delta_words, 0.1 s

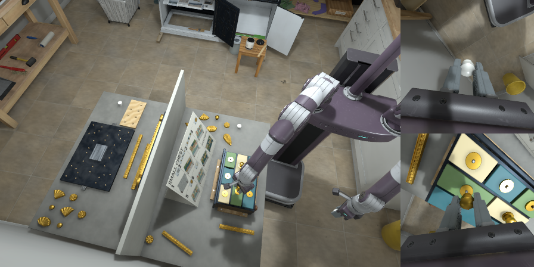R 221 1082 305, -1 100 -1, -54 0 84, 26. L 658 1052 189, 0 100 0, 80 0 60, 26. Base. Camera 1255, 2 87 49, 100 -3 0

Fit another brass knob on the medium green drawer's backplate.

R right 1 down 3 near 1 close 26 L left 1 near 1 tipaway 0 close 24 B500500500
